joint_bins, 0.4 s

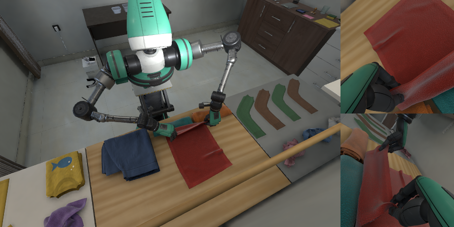R joints 65 52 -70 119 73 -41 -5, 450 -10 891, 11 24 -96, 40 88 26, 0, tips 18 39 124, 23 57 127, 5 53 126, -12 47 121, -28 49 110. L joints -37 127 30 115 101 -51 50, 435 228 891, -46 -10 -88, -89 -1 46, 0, tips 14 -40 125, 21 -51 126, 3 -48 126, -12 -47 122, -28 -49 109. Torso joints 229. Base. Camera 894 -192 1738, -57 22 -80, 35 94 1

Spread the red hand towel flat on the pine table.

124 114 132 89 177 136 61 0 128 128 128 128 128 128 128 128 128 128 128 128 128 128 128 103 145 140 95 144 131 111 0 128 128 128 128 128 128 128 128 128 128 128 128 128 128 128 128 128 128 128
